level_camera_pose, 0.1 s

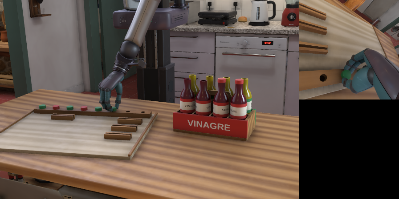R -160 488 1536, 0 100 1, -72 0 -69, 18, tips 15 29 124, 23 62 125, 6 61 125, -9 41 63, -21 39 57. Base. Camera 535, -1 29 96, 100 3 0
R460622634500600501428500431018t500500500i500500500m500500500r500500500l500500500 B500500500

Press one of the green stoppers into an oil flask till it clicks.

R462615633500600500428500431003t502522493i498490497m500488495r499500498l501501498
